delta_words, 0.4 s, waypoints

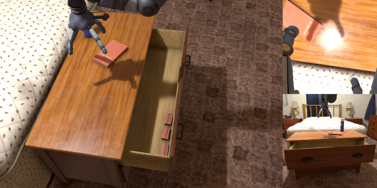R -260 764 864, 0 100 0, -71 0 -71, 150, tips 0 -86 147, 114 0 129, 0 86 147, -114 0 129. Base. Camera 1158, -4 80 60, 100 5 0

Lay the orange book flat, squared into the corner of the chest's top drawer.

R right 11 down 15 away 23 cw 13 close 4t500507500i500500500m500494500r500500500 B500500500
